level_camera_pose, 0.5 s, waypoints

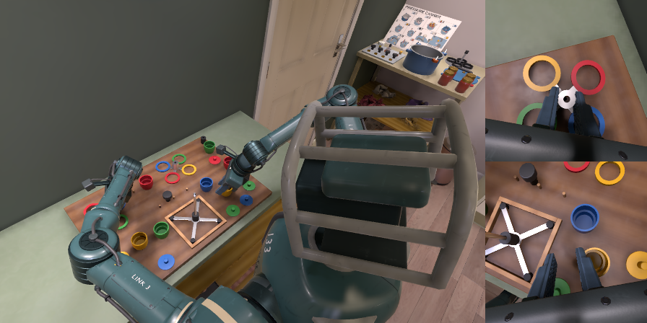R -4 755 620, -46 89 7, 18 2 98, 28. L -369 790 521, -49 86 -13, -27 0 96, 21. Base. Camera 849, 7 71 70, 100 -9 0
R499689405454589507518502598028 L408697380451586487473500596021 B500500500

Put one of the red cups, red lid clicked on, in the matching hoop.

R496691445470593521560502580028 L422683379450586507515500599014
